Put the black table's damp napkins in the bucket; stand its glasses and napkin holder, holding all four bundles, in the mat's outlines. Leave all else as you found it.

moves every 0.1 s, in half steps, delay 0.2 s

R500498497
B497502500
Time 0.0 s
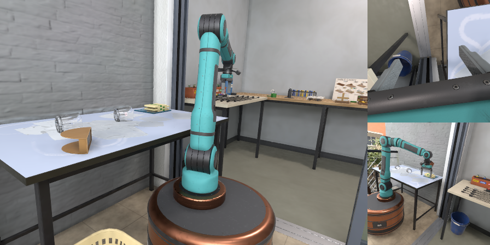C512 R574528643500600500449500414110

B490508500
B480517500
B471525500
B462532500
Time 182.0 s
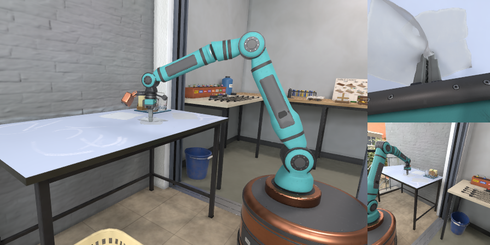C512 R453567562500600500493500400002

R523394515
R526376518
R527370520
R531366522
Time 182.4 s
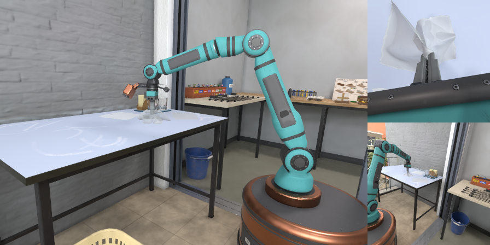C512 R456554564499600500493500400002

R543376528502504499500
R557386540502508499500
R576410556503516500500
R593434568504520502500
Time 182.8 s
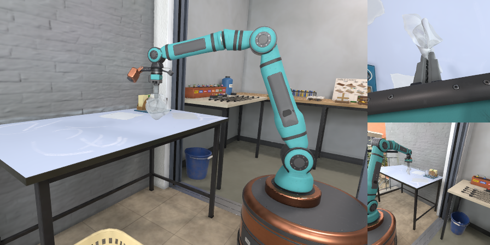C512 R461532568500600500492500400002

R603464576505524504500
R608482579507526502500
R609494581507528502500
R609498581507528502500
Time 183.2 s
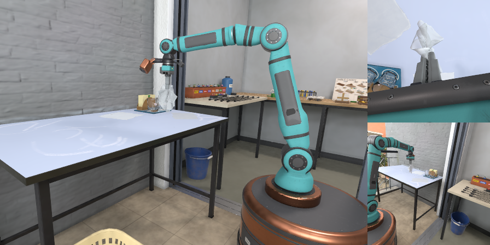C512 R477521580498600502480502402002

R609498581505528504500
R607498578505528504500
R590498565504524502500
R570498551506518501500
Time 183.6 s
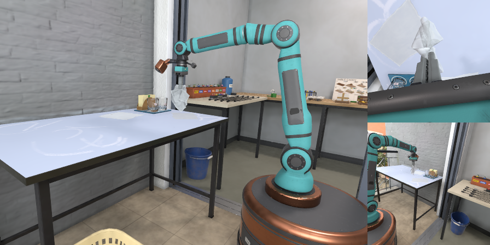C512 R498521597496600506461504408002

R540498530
R519498513503504500500
hold
hold
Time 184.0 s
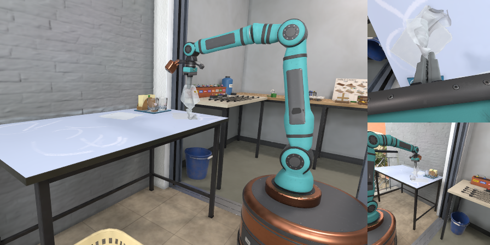C512 R507521604496600508454506412002

hold
hold
hold
R499498498
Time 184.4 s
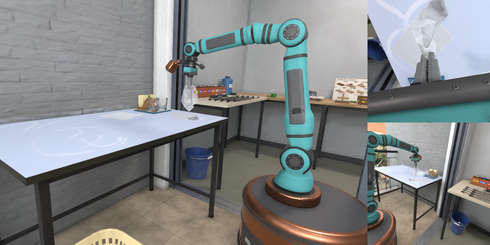C512 R508521604496600508453506412002

hold
hold
hold
hold
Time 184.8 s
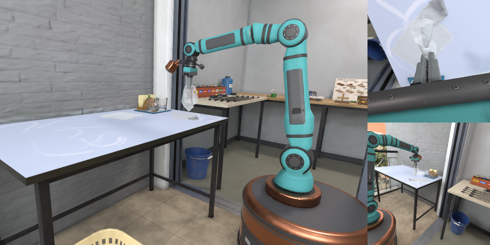C512 R507521603496600508453506412002

hold
hold
hold
hold
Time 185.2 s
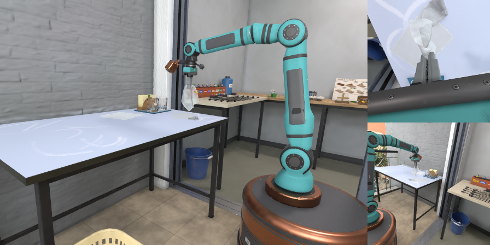C512 R507521603496600508453506412002

hold
hold
hold
R525496514500508500500
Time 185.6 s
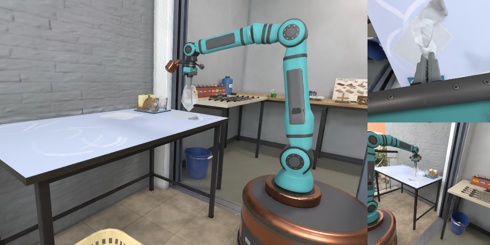C512 R507521603496600508454506412002

R550496530501514502500
R580496555502522503500
R598496569505524504500
R608498579506528505500
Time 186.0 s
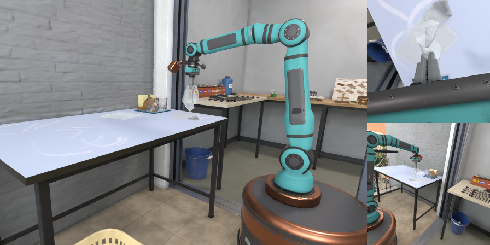C512 R512521607496600509449505414002

R609498581506528505500
R611496580506528505500
R611496580506528505500
R611496580506528505500
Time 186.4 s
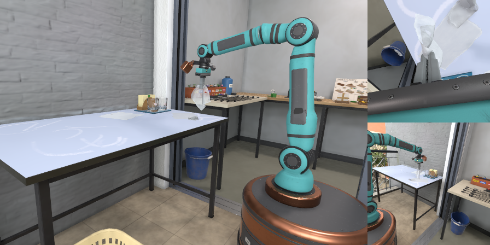C512 R531521620494599512435505424002

R611498580506530505500
R609500581506530505500
R609502581504528505500
R609512581505528506500
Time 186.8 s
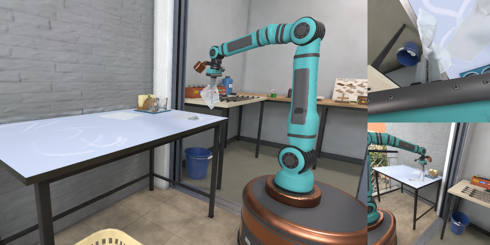C512 R550521635493599516423505437002

R608524579505528506500
R601546572505526506500
R591564567504524505500
R577588557504520505500
